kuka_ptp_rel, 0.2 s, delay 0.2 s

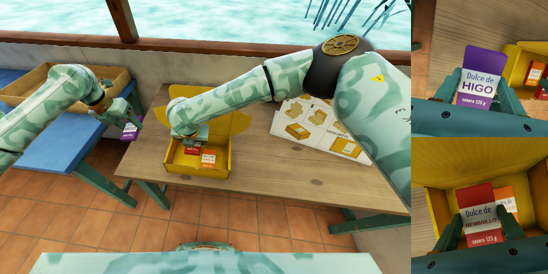R joints 105 -2 -118 92 98 -78 129, 475 44 131, 34 -4 -94, -12 -99 0, 56. L joints 56 51 -43 102 110 -110 68, 508 270 175, 14 -26 -96, -12 -96 24, 57. Torso joints 331. Base. Head 0 52. Camera 144 1 580, 61 0 -79, 0 -100 0

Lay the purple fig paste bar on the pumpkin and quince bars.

R: PTP_REL {A1 -4.59, A2 -1.60, A3 -1.96, A4 -4.14, A5 -3.74, A6 1.84, A7 -0.41}
R: GRIP(53.5)
L: PTP_REL {A1 -0.06, A2 0.04, A3 0.06, A4 -0.05, A5 0.01, A6 0.05, A7 -0.12}
L: GRIP(54.9)
